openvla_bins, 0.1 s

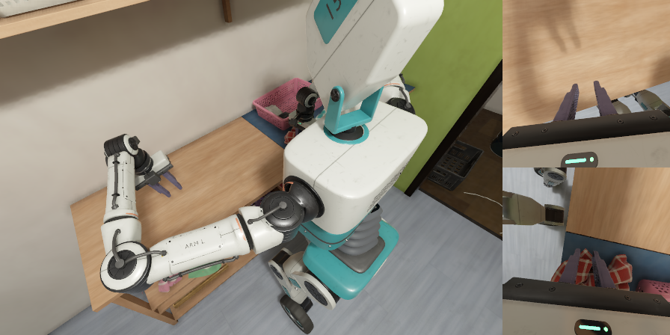R 229 -93 1031, 9 66 75, -66 -53 54, 28. L -277 78 795, 22 49 84, 81 -57 12, 35. Base. Camera 773, -9 -66 -75

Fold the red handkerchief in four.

129 130 132 128 128 128 55 128 128 128 128 128 128 70 128 128 128
